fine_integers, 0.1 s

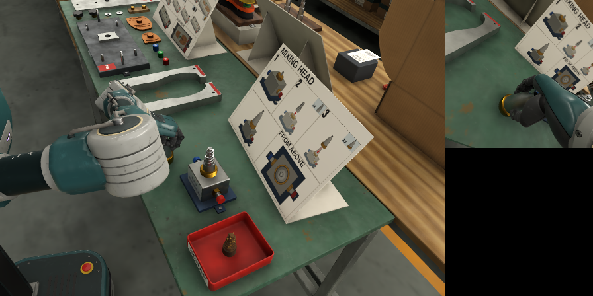R 446 116 52, 0 0 -100, 97 25 0, 34, tips 15 22 124, 24 71 125, 5 71 125, -9 40 59, -21 40 53. Camera 421 -574 723, 20 69 -70, 98 -21 7
44611,11603,5203,-19297,-24788,47,3384,1524,2225,12412,2398,7102,12511,524,7118,12470,-948,3988,5851,-2114,3990,5310

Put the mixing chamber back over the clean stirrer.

44680,11664,5673,-19071,-24944,46,1935,1947,6331,10694,2107,4933,11817,533,5049,11665,-948,4088,5651,-2114,4090,5110
